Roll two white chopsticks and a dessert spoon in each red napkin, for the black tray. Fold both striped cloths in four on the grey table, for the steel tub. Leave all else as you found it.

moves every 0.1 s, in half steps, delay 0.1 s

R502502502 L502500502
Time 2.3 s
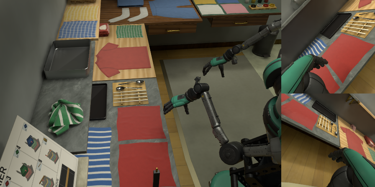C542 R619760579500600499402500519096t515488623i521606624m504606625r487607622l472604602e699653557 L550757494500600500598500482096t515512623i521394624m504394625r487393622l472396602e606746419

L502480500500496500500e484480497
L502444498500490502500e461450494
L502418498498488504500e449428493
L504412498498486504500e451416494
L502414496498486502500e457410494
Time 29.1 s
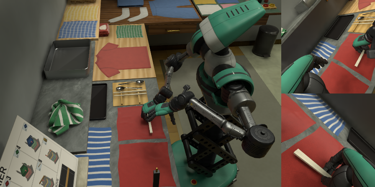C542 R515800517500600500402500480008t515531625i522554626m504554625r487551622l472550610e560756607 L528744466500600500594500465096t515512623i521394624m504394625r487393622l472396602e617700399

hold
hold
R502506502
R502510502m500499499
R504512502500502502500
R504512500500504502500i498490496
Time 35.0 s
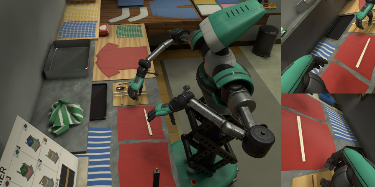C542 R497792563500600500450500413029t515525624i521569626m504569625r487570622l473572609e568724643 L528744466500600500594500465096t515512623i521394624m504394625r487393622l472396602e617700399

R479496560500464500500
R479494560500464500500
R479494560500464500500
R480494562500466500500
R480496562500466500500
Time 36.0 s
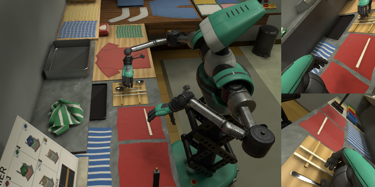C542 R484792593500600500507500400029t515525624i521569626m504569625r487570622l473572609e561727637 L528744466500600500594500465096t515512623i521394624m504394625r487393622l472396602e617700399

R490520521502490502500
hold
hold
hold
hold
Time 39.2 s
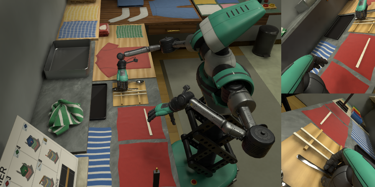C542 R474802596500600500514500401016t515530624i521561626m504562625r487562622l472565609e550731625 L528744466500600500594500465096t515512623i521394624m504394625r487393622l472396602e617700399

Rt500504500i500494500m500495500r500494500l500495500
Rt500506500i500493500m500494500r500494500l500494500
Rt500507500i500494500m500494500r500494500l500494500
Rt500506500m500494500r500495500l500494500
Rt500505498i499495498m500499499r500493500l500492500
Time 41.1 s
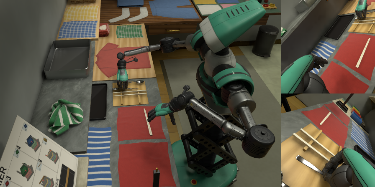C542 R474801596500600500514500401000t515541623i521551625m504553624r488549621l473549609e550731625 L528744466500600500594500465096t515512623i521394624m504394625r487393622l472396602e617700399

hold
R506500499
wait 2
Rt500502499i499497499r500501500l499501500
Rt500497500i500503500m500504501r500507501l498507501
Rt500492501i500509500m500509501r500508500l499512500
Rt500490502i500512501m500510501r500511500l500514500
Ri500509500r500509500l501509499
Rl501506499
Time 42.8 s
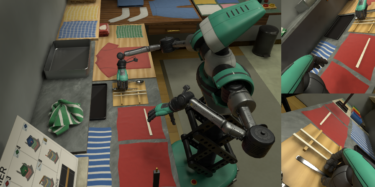C542 R474801596500600500514500401017t515530625i521563625m504563625r488563621l472566609e550731625 L528744466500600500594500465096t515512623i521394624m504394625r487393622l472396602e617700399

R516506503
R514506505
R510506503
R506506499
R506506497
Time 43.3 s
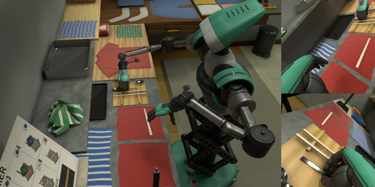C542 R476803596500600500514500401017t515530625i521563625m504563625r488563621l472566609e552732626 L528744466500600500594500465096t515512623i521394624m504394625r487393622l472396602e617700399

R506504499
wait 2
Rt500502499
Rt500506499i500496500m500495500r500495500l500496500
Rt500506500
Rt500504500i500496500m500495500r500495500l500496500
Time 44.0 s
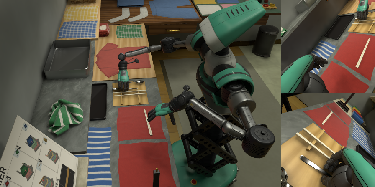C542 R476804596500600500514500401015t515533624i521562625m504562625r487563622l472565609e551732626 L528744466500600500594500465096t515512623i521394624m504394625r487393622l472396602e617700399

Rt500503500i500495500m500495500r500495500l500496500
Rt500504500m500495500r500495500l500496500
Rt500504500i500495500m500495500r500495500l500496500
Rt500501500i500499500r500494500l500495500
Rt500507497i500496498m500499499l500494500
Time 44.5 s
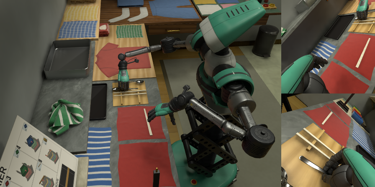C542 R476803596500600500514500401004t515537625i521557626m504555626r487555622l472558609e551732626 L528744466500600500594500465096t515512623i521394624m504394625r487393622l472396602e617700399

Rt501513495i499493497m500498498
Rt502517493i499491496m500498498
hold
Rm500498499
hold
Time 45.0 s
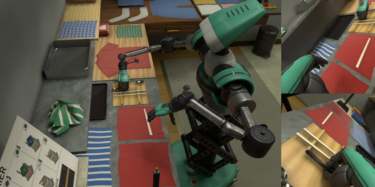C542 R476804596500600500514500401000t515544622i521554624m504552624r487550622l472552609e551732626 L528744466500600500594500465096t515512623i521394624m504394625r487393622l472396602e617700399

hold
R506496499
R506492499
R506490499
R506490499
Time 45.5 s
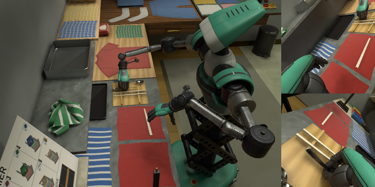C542 R476803596500600500514500401000t515545622i521554624m504552624r487550622l472552609e552732626 L528744466500600500594500465096t515512623i521394624m504394625r487393622l472396602e617700399

R506490499
R504490498
hold
R506498499r500501500l500501500
hold
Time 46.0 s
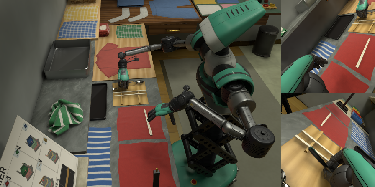C542 R476801596500600500514500401000t515545622i521554624m504552624r487550622l472552609e552731627 L528744466500600500594500465096t515512623i521394624m504394625r487393622l472396602e617700399

hold
R506502499
R506506499
R506510499
R506510499
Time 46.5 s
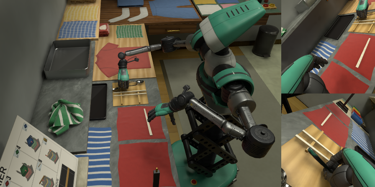C542 R476801596500600500514500401000t515545622i521554624m504552624r487551622l472553609e552731627 L528744466500600500594500465096t515512623i521394624m504394625r487393622l472396602e617700399

R506510499
R506508499t501509497r500499500l500498500
Rt501505499i500495499m500501500r500501500l500501501
R506502499t500496501i500501500m500504501r500505500l500504500
Rt500488502i500507501m500509501r500508500l500511500
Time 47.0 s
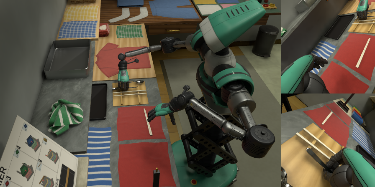C542 R476804596500600500514500401000t515544622i521554625m504553624r487552622l472554609e551732626 L528744466500600500594500465096t515512623i521394624m504394625r487393622l472396602e617700399

Ri500507500r500508500l500509500
Rr500507500l500507500
hold
hold
Rt500497500i500503500m500503500r500503500l500503500
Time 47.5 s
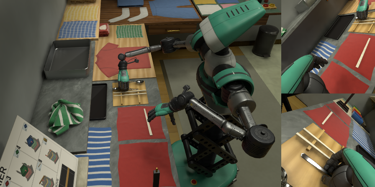C542 R476804596500600500514500401013t515533624i521561625m504561625r487562622l473564609e551732626 L528744466500600500594500465096t515512623i521394624m504394625r487393622l472396602e617700399

Rt500496500i500504500m500504500r500504500l500504500
Rr500503500l500503500
hold
Rt500497500i500503500m500503500r500503500l500503500
Rt500496500i500503500m500504500r500504500l500504500
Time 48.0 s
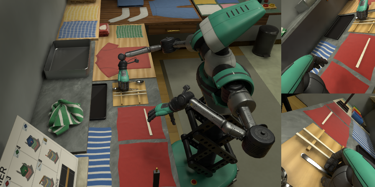C542 R476804596500600500514500401021t515529624i521565625m504565625r487565622l473567609e551732626 L528744466500600500594500465096t515512623i521394624m504394625r487393622l472396602e617700399

Rr500503500l500503500
hold
R508498499
R516498501
R526496504
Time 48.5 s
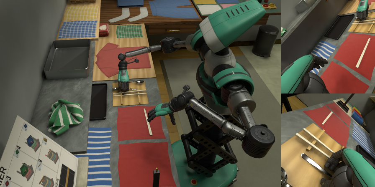C542 R476803596500600500514500401028t515526624i521568625m504569625r487569622l473571609e552732626 L528744466500600500594500465096t515512623i521394624m504394625r487393622l472396602e617700399

R530496503
R532496503
R530496503
R528496503
R520498502
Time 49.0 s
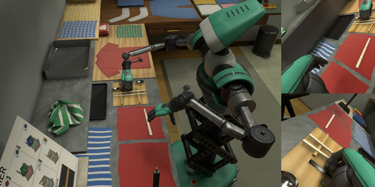C542 R484802597500600500514500401028t515526624i521568625m504569625r487569622l473571609e559731634 L528744466500600500594500465096t515512623i521394624m504394625r487393622l472396602e617700399

hold
R504500500
hold
Rt500501500i500499500m500498500r500499500l500499500
R502500500496504500500t500504499m500499500
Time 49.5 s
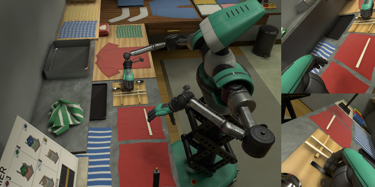C542 R485802597500600500514500401028t515526624i521568625m504569625r487569622l473571609e560731634 L528744466500600500594500465096t515512623i521394624m504394625r487393622l472396602e617700399

R498502500490508501500t500502500m500499500r500498500l500498500
R496504500488510499500t500502500r500498500
R498504498488510499500t501506499i500498500m500499500r500497500l500497500
R498502498488508499500t500501500i500497500m500497500
R498502500488508499500t500503500i500498500m500499500
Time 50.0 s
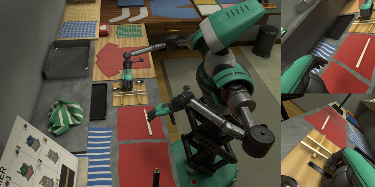C542 R483803597501600491507491401021t515530623i521566625m504567625r487566622l473568609e560733633 L528744466500600500594500465096t515512623i521394624m504394625r487393622l472396602e617700399

R500502500t500498501m500499500
Rt500501500i500499500
Rt501508498i500496499m500497499
Rt500501500i500501500m499500500
Rt500504499i500499500m500499500
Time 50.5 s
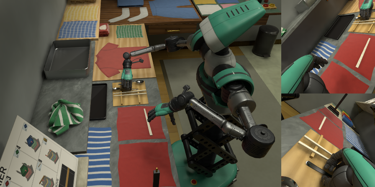C542 R482803596501599486504486401013t516535623i521562624m504564624r487565622l473567609e559734633 L528744466500600500594500465096t515512623i521394624m504394625r487393622l472396602e617700399

Rt499494502i500502501m500500501
R504502500
R504504500
R506504499t500498500
R506500499 L502502500500500500500
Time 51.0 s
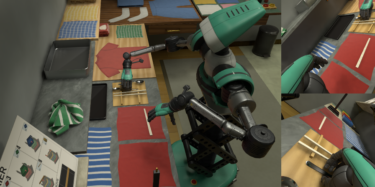C542 R482803596501599487504487401019t515531624i521564625m504564625r487565622l473567609e559734632 L528744466500600500594500465096t515512623i521394624m504394625r487393622l472396602e617700399

Rt500498500
hold
L504500500
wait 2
Rt500505500i500495500m500495500r500495500l500495500
hold
Ri500495500m500495500r500495500l500495500
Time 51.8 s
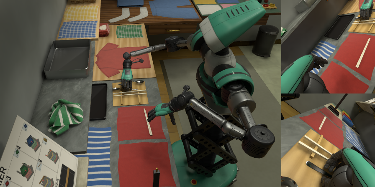C542 R482803596501599487504487401019t515530624i521564625m504563626r487564622l473566609e559734633 L528744466500600500594500466096t515512623i521394624m504394625r487393622l472396602e617700399

Rt500504500i500494500m500494500r500494500l500495500
Rt500504500i500495500m500495500r500495500l500495500
Rt500504500i500494500m500494500r500494500l500495500
Rt500501499i500498499m500499499r500494500l500494500
Rt500505498i500497498m500498498l500494500
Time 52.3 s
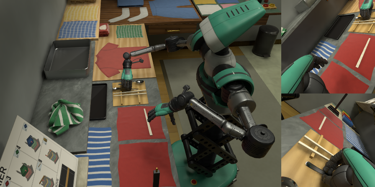C542 R482803596501599487504487401006t515535625i521556626m504556626r487555622l473558609e559734632 L528744466500600500594500466096t515512623i521394624m504394625r487393622l472396602e617700399

Rt501508497i500497498r500498499
Rr500498499
hold
Rm500498500r501498499
Rt500506499r501497499
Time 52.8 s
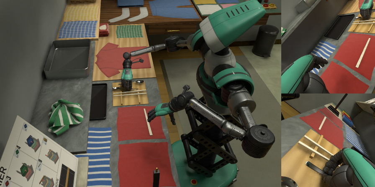C542 R482803596501599487505487401003t516537624i521554625m504555625r487553622l473552609e559734633 L528744466500600500594500466096t515512623i521394624m504394625r487393622l472396602e617700399

Rt500505499
Rm500498499
R504500500t500506498i499497499
R504498500
R504494500
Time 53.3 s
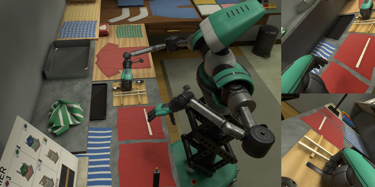C542 R482802596501599487505487401000t516539623i521553624m504554625r487552622l473552609e559734633 L528744466500600500594500466096t515512623i521394624m504394625r487393622l472396602e617700399

R504492500
R504490500
R504490500l500501500
R506492501t500497502i501501501m500499501r500501500
Rt500500502i501499501m500497501
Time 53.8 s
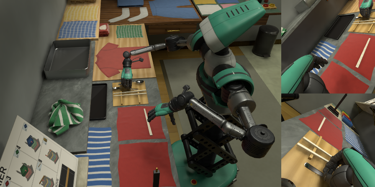C542 R482801596501599487504487401000t515541623i520552624m504553624r488550621l473552609e560733633 L528744466500600500594500466096t515512623i521394624m504394625r487393622l472396602e617700399

Ri500498501
R504500500t500504500i500497500m500498500
R506498501t500500499i500501500m500501500
R511494505502498500500t500498500i500502500m500503500r500502500l499503500
R515490509504498502500t500498500m500504500r500503500l499504500
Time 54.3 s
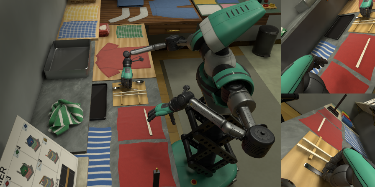C542 R482800597501599487504487401000t515541625i521552626m504550625r488551621l473553609e560733634 L528744466500600500594500466096t515512623i521394624m504394625r487393622l472396602e617700399

R517486510504498502500t500493500i500508500m500509500r500508500l499509500
R517486512504498500500t500497500i500504500m500505500r500505500l500505500
R515488513504498500500t500493500i500508500m500508500r500509500l500507500
R517490512504498500500t500498500i500502500m500502500r500503500l500503500
R522494518504498502500t500493500i500507500m500507500r500507500l500508500
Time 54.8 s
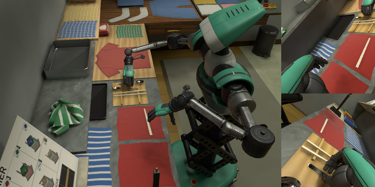C542 R486796600501600491507491401011t515534624i521560626m504560625r488560621l472562609e563730638 L528744466500600500594500466096t515512623i521394624m504394625r487393622l472396602e617700399

R528498526504496502500t500498500i500502500m500502500r500502500l500503500
R531500529504496502500t500493500i500507500m500507500r500507500l500507500
R531502527504496500500t500498500i500502500m500502500r500502500l500502500
R531502527504496500500t500493500i500507500m500507500r500507500l500507500
R531502527506496499500t500498500i500502500m500502500r500502500l500502500
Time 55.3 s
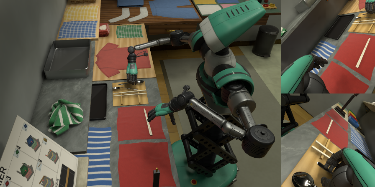C542 R491796606500600494510494401024t515528624i521566626m504566625r488567621l472569609e568727642 L528744466500600500594500466096t515512623i521394624m504394625r487393622l472396602e617700399

R531502527506498501500t500493500i500507500m500507500r500507500l500507500
R531502527504496502500t500498500i500502500m500502500r500502500l500501500
R531502527504496502500t500493500i500507500m500507500r500507500l500506500
R526502524504498500500t500491500i500508500m500508500r500509500l500508500
R517502514502498500500m500508500r500508500
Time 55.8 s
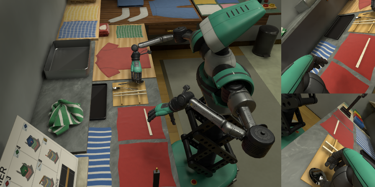C542 R499796613500600499513499401035t515522624i521572626m504573625r488573621l473575609e574723647 L528744466500600500594500466096t515512623i521394624m504394625r487393622l472396602e617700399

hold
hold
hold
R504502500
R504506500
R504512502
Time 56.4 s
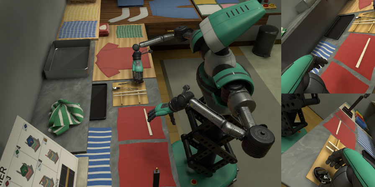C542 R500796615500600500514500401051t514514624i521580626m504580625r488581621l473582609e575723647 L528744466500600500594500466096t515512623i521394624m504394625r487393622l472396602e617700399

R504514502
R504514500
R506512499
R506512501
R506512501
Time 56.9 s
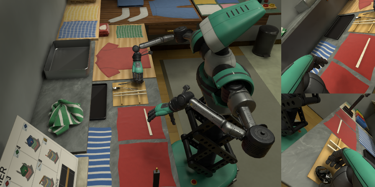C542 R500799615500600500514500401051t514514624i521580626m504580625r488581621l473582609e575724647 L528744466500600500594500466096t515512623i521394624m504394625r487393622l472396602e617700399

R506514501
R504512502
R504508500
R504504500
hold
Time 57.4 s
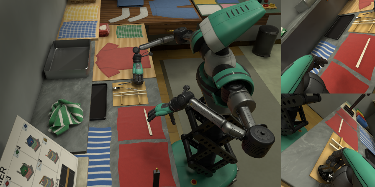C542 R501802615500600500514500401051t514514624i521580626m504580625r488581621l473582609e574725646 L528744466500600500594500466096t515512623i521394624m504394625r487393622l472396602e617700399

hold
Rt500502500i500499500m500499500
Rt500506500i500495500m500495500r500495500l500496500
hold
Rt500505500i500494500m500495500r500495500l500496500
Rt500504500i500494500m500495500r500495500l500496500
Rt500504500i500494500m500495500r500495500l500496500
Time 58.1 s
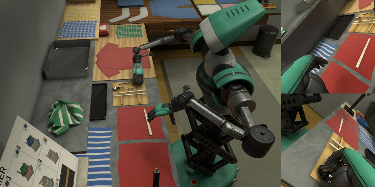C542 R501802615500600500514500401041t515519624i521575626m504576625r488576621l473579609e574725646 L528744466500600500594500466096t515512623i521394624m504394625r487393622l472396602e617700399

Rt500504500i500494500m500495500r500495500l500496500
Rt500504500i500494500m500495500r500495500l500495500
Rt500504500i500494500m500495500r500495500
Rt500504500i500494500m500495500r500495500l500495500
Rt500505500i500493500m500495500r500495500l500495500
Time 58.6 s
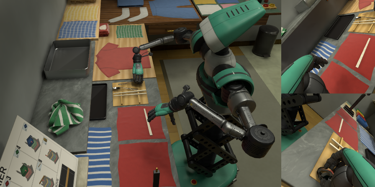C542 R501802615500600500514500401026t515525625i521565626m504567625r488568621l473572609e574725646 L528744466500600500594500466096t515512623i521394624m504394625r487393622l472396602e617700399

Rt500505500i500493500m500495500r500495500l500495500
Rt500505500i500493500m500495500r500495500l500495500
Rt500505500i500493500m500495500r500495500l500495500
Rt500505500i500493500m500495500r500495500l500495500
Rt500505500i500494499m500494500r500495500l500495500
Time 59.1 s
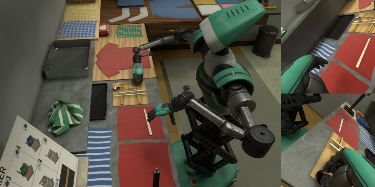C542 R501802615500600500514500401012t515532625i521556626m504560626r488561622l473565609e574725646 L528744466500600500594500466096t515512623i521394624m504394625r487393622l472396602e617700399

Rt500505500m500494500r500495500l500495500
Rt500506500m500494500r500495500l500495500
Rt500507499m500495499r500495500l500495500
Rt500508499m500500499l500495500
Rt501507498i499496499m500498499r500494500l500492500
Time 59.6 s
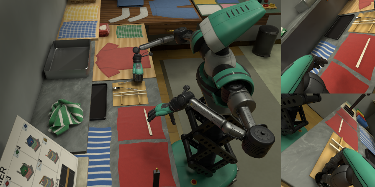C542 R501802615500600500514500401001t515536625i521552626m504553626r488553622l473556609e574725646 L528744466500600500594500466096t515512623i521394624m504394625r487393622l472396602e617700399

Rt501511496i499494498m501496498
Rt502515494i499491496
Rm501495498r501497499
Ri499491497m500495498
hold
